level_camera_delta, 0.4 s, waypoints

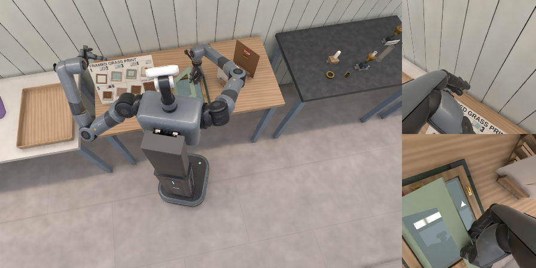R -57 1383 968, -48 67 -57, 65 70 28, 0, tips 17 38 123, 24 53 126, 6 51 125, -13 49 121. L -567 1060 911, 50 67 56, 81 -14 -56, 96, tips 17 13 122, 29 -106 123, 6 -107 125, -18 -107 121. Base. Camera 1529, 0 92 39, 100 0 0

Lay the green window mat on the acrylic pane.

R505499500500500500506t500495500i501506500m500507500r499506500 L500500500 B500500500
